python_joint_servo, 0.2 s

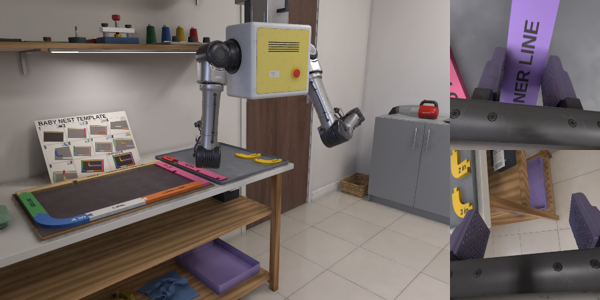R joints -31 -1 73 112 86 -97 127, 107 -496 129, 74 38 -55, 14 -90 -42, 94. L joints -7 9 -29 119 -4 -82 20, 370 94 70, 45 -11 -89, -19 -98 2, 43. Torso joints 447. Base. Camera -1076 914 513, 81 -53 -26, -55 -84 -1
right.servo_j([-0.535, -0.015, 1.278, 1.946, 1.507, -1.696, 2.218])
right.gripper.move(0.094)
left.servo_j([-0.125, 0.159, -0.511, 2.075, -0.064, -1.434, 0.354])
left.gripper.move(0.043)
torso.move(0.447)
base.move(0.000, 0.000, 0.000)

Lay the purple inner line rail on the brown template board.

right.servo_j([-0.535, -0.016, 1.278, 1.946, 1.507, -1.695, 2.217])
left.servo_j([-0.050, 0.315, -0.424, 2.040, 0.235, -1.373, 0.177])
left.gripper.move(0.034)
